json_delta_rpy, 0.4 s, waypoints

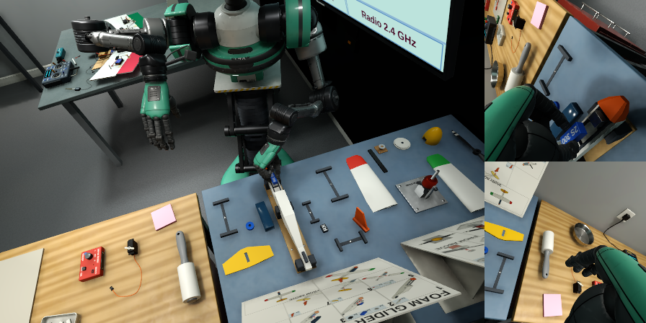R 471 -164 333, 0 0 -100, 100 0 0, 96, tips 15 -12 123, 21 106 124, 4 106 125, -13 107 122, -28 104 102. L 489 100 98, 33 30 -90, -32 93 19, 5, tips 15 -33 124, 15 -61 125, 7 -45 63, -10 -42 56, -22 -42 51. Base. Camera 984 132 861, -59 -14 -79, -5 99 -14

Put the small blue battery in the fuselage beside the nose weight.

{"right": {"position": {"x": 0.1, "y": 0.1, "z": 0.0}}, "left": {"position": {"x": -2.3, "y": 1.0, "z": -14.1}, "rotation": {"roll": -0.8, "pitch": -0.6, "yaw": 0.0}, "grip": 0.00, "thumb": {"thumb_x": 0.9, "thumb_y": -8.1, "thumb_z": -2.1}, "index": {"index_x": 1.0, "index_y": 7.9, "index_z": -2.2}, "middle": {"middle_x": 0.0, "middle_y": -0.1, "middle_z": 0.0}, "ring": {"ring_x": -0.2, "ring_y": -0.2, "ring_z": -0.1}, "little": {"little_x": 0.6, "little_y": -0.1, "little_z": 0.4}}, "base": {"forward": 0.1, "left": 0.1, "turn_left": 0.0}}
